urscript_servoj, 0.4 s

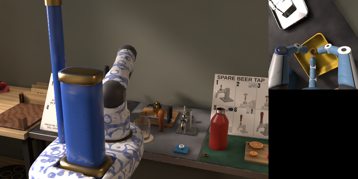R joints -11 70 15 56 13 45 71, 656 290 16, 5 42 -91, 44 -82 -36, 28, tips 0 -23 133, 19 10 132, -19 10 132. Torso joints 581. Base. Camera -1066 -548 786, 87 35 -34, 37 -93 -1
servoj([-0.1860, 1.2235, 0.2601, 0.9860, 0.2273, 0.7893, 1.2310])
rq_move(204)
set_thumb([0.000, -0.023, 0.133])
set_index([0.019, 0.010, 0.132])
set_middle([-0.019, 0.010, 0.132])
set_torso([0.581])
set_base([0.000, 0.000, 0.0000])

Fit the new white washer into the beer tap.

servoj([-0.1500, 1.1467, 0.2684, 1.0632, 0.2341, 0.7899, 1.2113])
rq_move(191)
set_thumb([0.000, -0.027, 0.132])
set_index([0.023, 0.014, 0.132])
set_middle([-0.023, 0.014, 0.132])
